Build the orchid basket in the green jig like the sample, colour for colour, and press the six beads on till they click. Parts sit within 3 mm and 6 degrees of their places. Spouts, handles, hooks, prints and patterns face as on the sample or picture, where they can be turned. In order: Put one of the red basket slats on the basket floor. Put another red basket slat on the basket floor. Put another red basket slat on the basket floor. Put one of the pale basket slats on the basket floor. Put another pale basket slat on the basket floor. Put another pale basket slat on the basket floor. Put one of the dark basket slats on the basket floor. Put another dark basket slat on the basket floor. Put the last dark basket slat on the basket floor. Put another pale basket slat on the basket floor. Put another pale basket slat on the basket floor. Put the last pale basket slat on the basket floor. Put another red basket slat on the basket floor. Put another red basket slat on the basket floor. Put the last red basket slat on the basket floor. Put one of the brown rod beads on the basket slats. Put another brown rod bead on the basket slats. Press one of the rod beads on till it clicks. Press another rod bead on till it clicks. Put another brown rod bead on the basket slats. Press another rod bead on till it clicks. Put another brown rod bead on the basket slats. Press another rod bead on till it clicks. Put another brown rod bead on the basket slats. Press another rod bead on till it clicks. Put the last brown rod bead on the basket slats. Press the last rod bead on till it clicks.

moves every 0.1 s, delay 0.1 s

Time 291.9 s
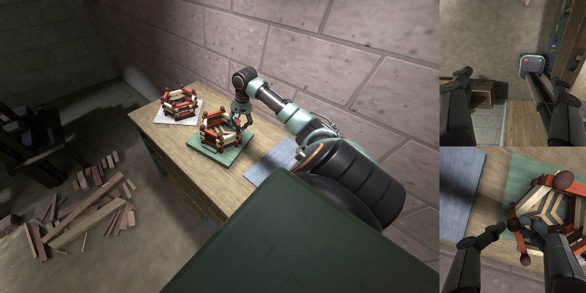C550 R523636396500600500404500529021t500480645i512518647m488518647e574593337 L380560227500600500571500570126t500575645i512426647m488426647e423485162 E455550

R501490499t500504500i500495500m500495500
R501494499t500504500i500495500m500495500
Rt500504500i500495500m500495500
R500500498t500504500i500495500m500495500
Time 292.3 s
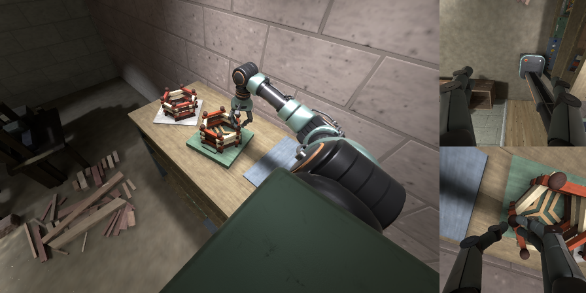C550 R523634396500600500404500529011t500485645i512513647m488513647e574592337 L380560227500600500571500570126t500575645i512426647m488426647e423485162 E455550

R500501498t500504500i500495500m500495500
R501503499t500504500i500495500m500495500
R501505499t500504500i500495500m500499500
R501508498t500504500
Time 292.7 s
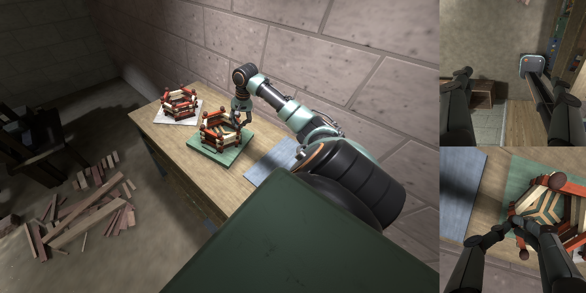C550 R523635396500600500404499529000t500490645i512507647m488508646e574592337 L380560227500600500571500571126t500575645i512426647m488426647e423485162 E455550

R502512498t500504500m500501500
R503515498t500504498i500496498m500498499
R504519499499500499500i500496498m500497499
R504521499t500504498
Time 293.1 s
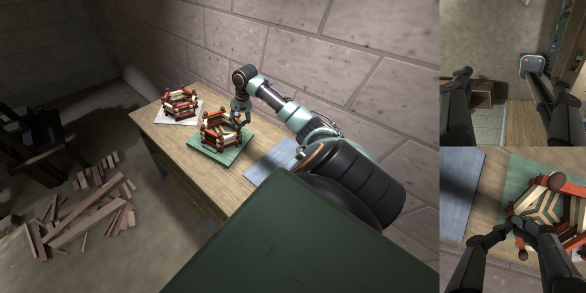C550 R522635398499600502404499529000t500491645i512506646m488507645e574593338 L380561228500600500571500570126t500575645i512426647m488426647e423485163 E455550

R504522499m500497500
hold
hold
R504516499
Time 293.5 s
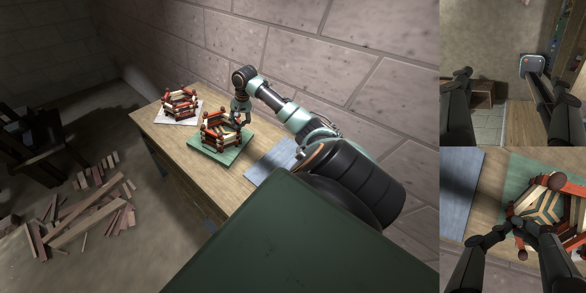C550 R522635398500600503404499529000t500491645i512506645m488507645e574593339 L380561228500600500571500571126t500575645i512426647m488426647e423485164 E455550

R504511499
R504504499
R504497499
R504493499t500495500i500504500m500505501
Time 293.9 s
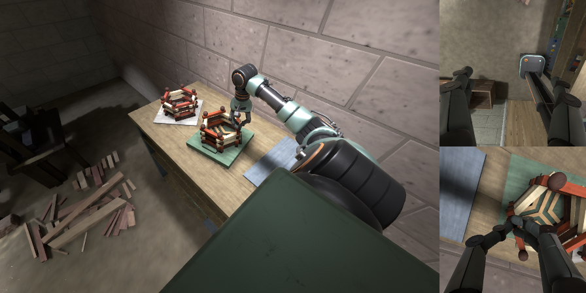C550 R522635396500600501404500529000t500493644i512505646m488508646e574593337 L380560227500600500571500570126t500575645i512426647m488426647e423485163 E455550

R504488499t500480502i500517502m500520502
R505482499t500471502i500531502m500530502
R507480502t500473501i500526501m500527501
R514483507i500520499m500516499
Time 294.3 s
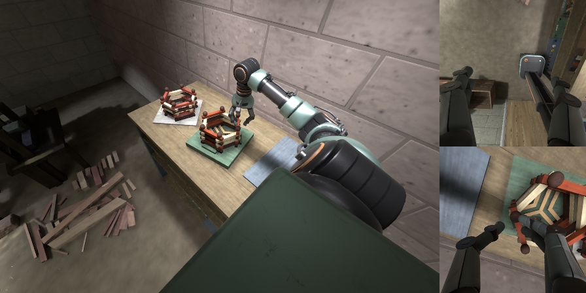C550 R524629397500600500404500529035t500473646i512523648m488527648e575590338 L380560227500600500571500570126t500575645i512426647m488426647e423485162 E455550

R522489512
R532491517
R539490521i500503500
R541489521m500501500
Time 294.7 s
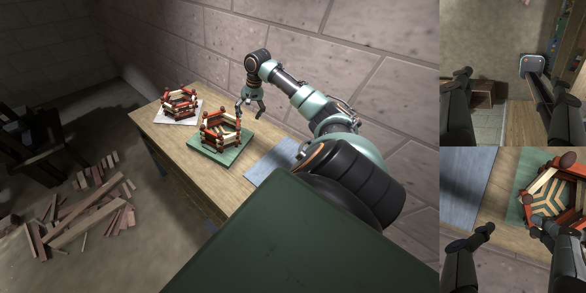C550 R535624403500600500404500529059t500461646i512537646m488537647e580581339 L380560227500600500571500570126t500575645i512426647m488426647e423485162 E455550

R538489519
R529490515
R520492510
R511495505
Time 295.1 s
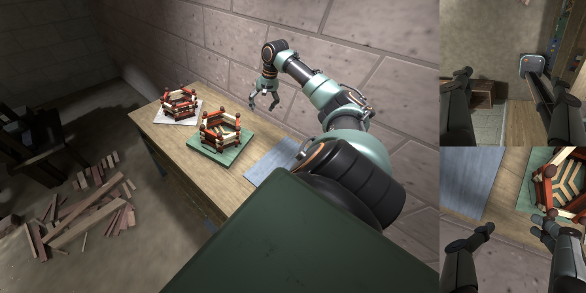C550 R549620412500600500404500529060t500461646i512538647m488538647e583573340 L380560227500600500571500570126t500575645i512426647m488426647e423485162 E455550

R507496502
R503497500
hold
R500499498
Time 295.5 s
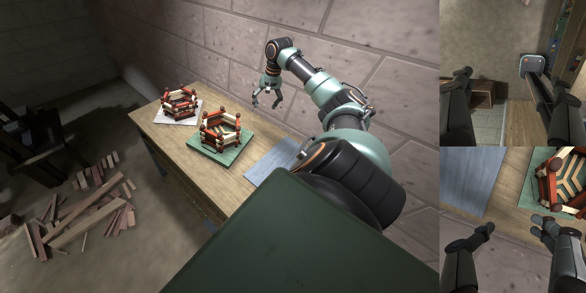C550 R552619413500600500404500529060t500461646i512538647m488538647e583572341 L380560227500600500571500571126t500575645i512426647m488426647e423485162 E455550

hold
hold
hold
R500499498
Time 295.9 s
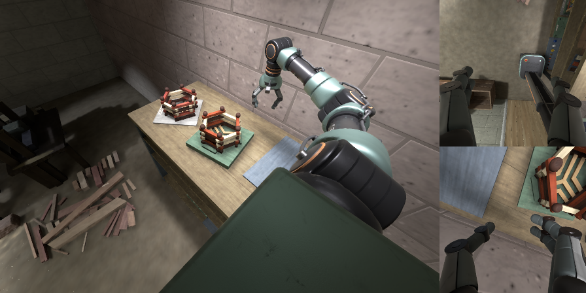C550 R552619413500600500404500529060t500461646i512538647m488538647e583573341 L380560227500600500571500570126t500575645i512426647m488426647e423485162 E455550

hold
R500499498
hold
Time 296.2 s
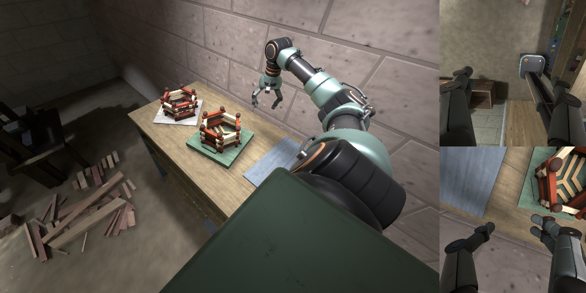C550 R552619413500600500404500529060t500461646i512538647m488538647e583573341 L380560227500600500571500570126t500575645i512426647m488426647e423485162 E455550

hold
hold
hold
hold
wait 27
done
